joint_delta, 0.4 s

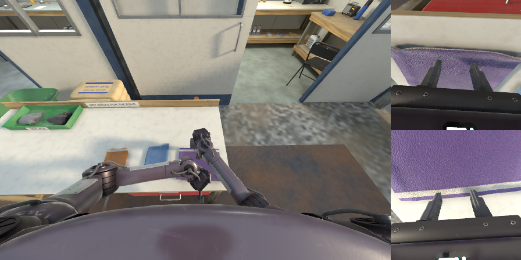R joints 12 -5 -31 74 18 -78 16, 505 -28 862, 17 -1 -99, 4 100 0, 51. L joints 35 19 -86 96 -51 -70 133, 340 -20 861, 35 -1 -94, 4 100 0, 52. Torso joints 894. Base. Head 0 54. Camera 128 0 1595, 58 0 -81, 0 -100 0

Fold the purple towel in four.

R498494507473494528501501 L524495452478545527497500 B500500500
